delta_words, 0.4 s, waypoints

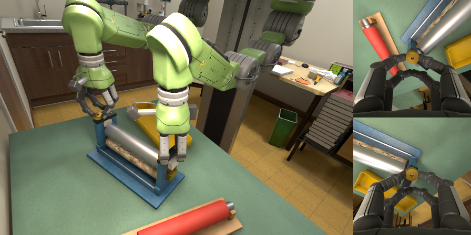R -197 318 488, 1 100 7, -98 0 19, 20, tips 19 -18 146, 18 18 146, -18 5 141, -18 -5 141. L 22 320 329, 7 100 1, -9 0 100, 20, tips 18 18 145, 18 -18 145, -18 -5 140, -18 5 140. Base. Camera 1336, 6 54 84, 99 -11 0

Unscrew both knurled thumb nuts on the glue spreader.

R right 4 up 1 near 2 cw 13 open 2t500499500i500501501m500502501r500498501 L left 1 up 1 near 5 cw 13 open 2t500501500i500498501m500499501r500501501 B500500501
